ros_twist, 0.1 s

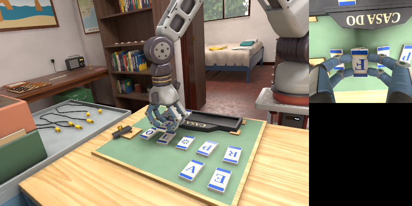R 725 -338 55, 1 0 -100, 4 100 0, 30, tips 18 -24 130, 18 22 129, -18 22 130, -18 -24 130. Base. Camera 1200 -4 369, -73 -58 -36, -58 81 -12

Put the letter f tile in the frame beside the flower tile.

twist: {linear: {x: -0.205, y: -0.115, z: 0.007}, angular: {x: 0.00, y: 0.00, z: 0.00}}
gripper: {position: 0.015}
thumb: {thumb_x: 0.000, thumb_y: 0.000, thumb_z: 0.000}
index: {index_x: 0.000, index_y: 0.000, index_z: 0.000}
middle: {middle_x: 0.000, middle_y: 0.000, middle_z: 0.000}
ring: {ring_x: 0.000, ring_y: 0.000, ring_z: 0.000}
cmd_vel: {linear: {x: 0.000, y: 0.000}, angular: {z: 0.00}}
